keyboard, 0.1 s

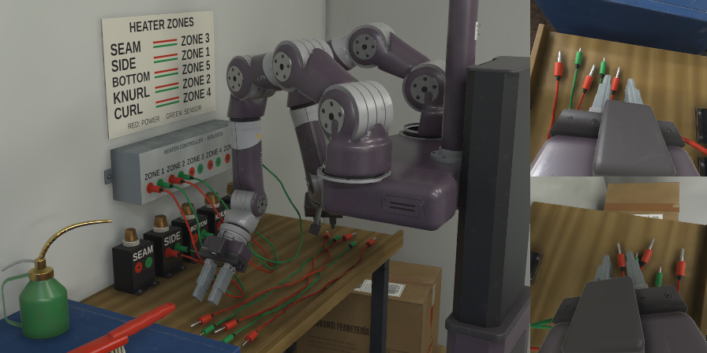R 156 627 1864, 11 71 70, 99 -1 -15, 28. L -122 626 1397, -38 70 -60, -84 1 54, 28. Base. Camera 680, 0 26 97, 100 1 0

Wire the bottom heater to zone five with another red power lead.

-
